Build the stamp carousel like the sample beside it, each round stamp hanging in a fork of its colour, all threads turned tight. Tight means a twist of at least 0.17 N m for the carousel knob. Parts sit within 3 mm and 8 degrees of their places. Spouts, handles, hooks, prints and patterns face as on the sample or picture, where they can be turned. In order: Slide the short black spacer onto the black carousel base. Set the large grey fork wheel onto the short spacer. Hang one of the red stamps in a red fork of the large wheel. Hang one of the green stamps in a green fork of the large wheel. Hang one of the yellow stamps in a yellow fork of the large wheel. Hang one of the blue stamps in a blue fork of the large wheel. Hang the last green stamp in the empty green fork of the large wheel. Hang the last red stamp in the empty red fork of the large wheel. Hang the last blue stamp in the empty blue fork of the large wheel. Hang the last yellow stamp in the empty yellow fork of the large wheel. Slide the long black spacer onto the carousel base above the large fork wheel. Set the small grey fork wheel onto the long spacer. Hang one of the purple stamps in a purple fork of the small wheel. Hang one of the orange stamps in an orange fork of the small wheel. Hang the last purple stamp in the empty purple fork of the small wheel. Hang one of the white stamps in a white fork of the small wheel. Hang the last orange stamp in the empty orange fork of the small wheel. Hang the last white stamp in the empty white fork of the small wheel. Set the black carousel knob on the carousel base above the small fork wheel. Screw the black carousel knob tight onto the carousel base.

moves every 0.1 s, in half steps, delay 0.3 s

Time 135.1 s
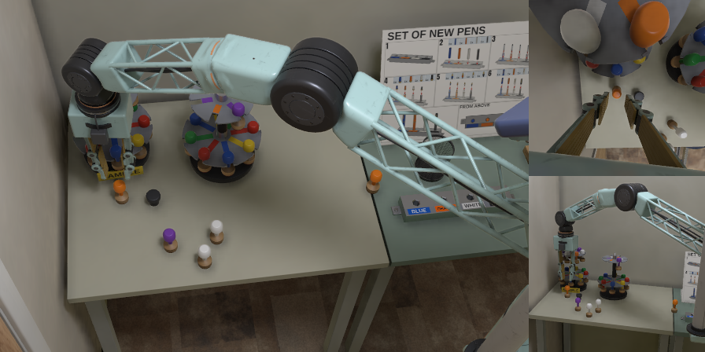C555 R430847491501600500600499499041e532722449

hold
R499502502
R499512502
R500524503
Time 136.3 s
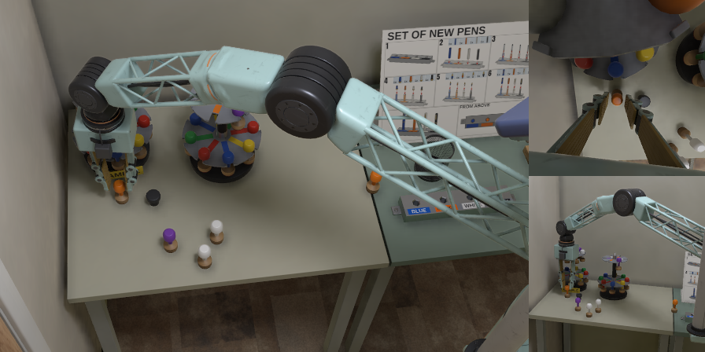C555 R430859492500600500600500498041e530728451

hold
R500500500
hold
hold
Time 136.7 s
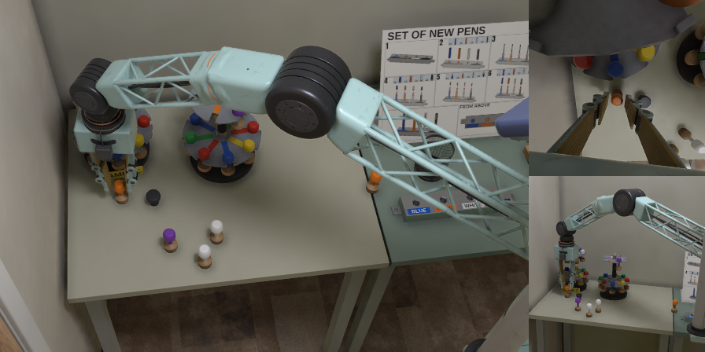C555 R430859492500600500600500498041e530727451

hold
R500498500
R500482500
R504462501
R522440505
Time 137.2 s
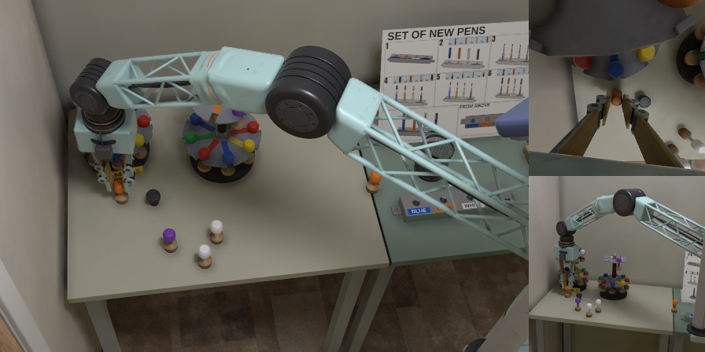C555 R430859492500600500600500498028e530727451

R542428508
R563422514
R577422515
R588428518
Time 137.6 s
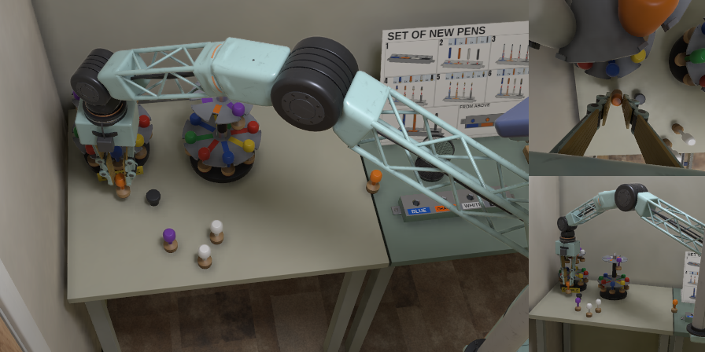C555 R434849492500600500600500498028e534717450

R590430518
R592434519
R593436520
R593438520
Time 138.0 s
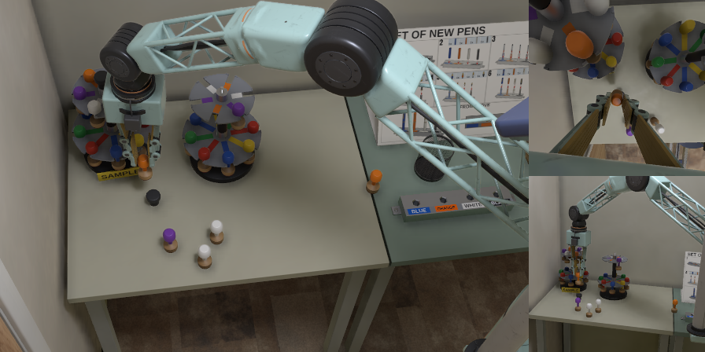C555 R449835495498600500600502498028e544700451

R592438519
R586444517
R577450515
R558462513
